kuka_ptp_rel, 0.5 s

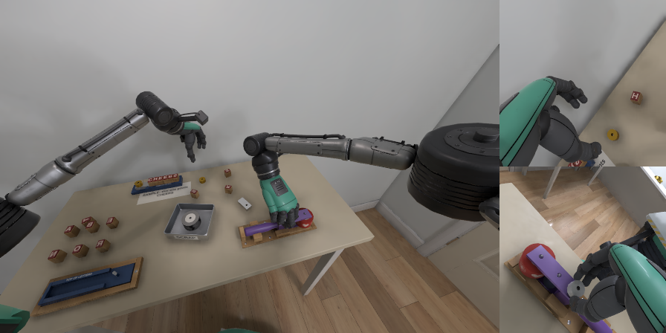R joints 99 6 -106 73 112 -109 -153, 429 -26 67, -1 0 -100, -77 -64 1, 22, tips 15 26 124, 24 63 125, 6 62 125, -10 40 66, -21 39 59. L joints 64 56 -47 101 52 -76 35, 592 279 152, 0 1 -100, -100 -1 0, 63, tips 15 -8 125, 24 -85 125, 6 -86 126, -10 -40 66, -21 -39 59. Torso joints 231. Base. Camera 150 14 491, 75 13 -65, 16 -99 -2

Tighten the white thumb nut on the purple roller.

R: PTP_REL {A1 -1.12, A2 3.48, A3 1.50, A4 -1.86, A5 7.11, A6 4.42, A7 15.22}
R: GRIP(4.9)
R: SET_thumb({thumb_x 0.5, thumb_y 5.0, thumb_z -0.7})
R: SET_index({index_x 0.5, index_y -2.5, index_z -0.3})
R: SET_middle({middle_x 0.0, middle_y -3.5, middle_z -0.7})
R: SET_ring({ring_x 0.1, ring_y 0.0, ring_z -4.8})
R: SET_little({little_x 0.7, little_y 0.0, little_z -3.5})
L: PTP_REL {A1 0.12, A2 -0.07, A3 0.01, A4 0.00, A5 -0.01, A6 -0.13, A7 0.00}
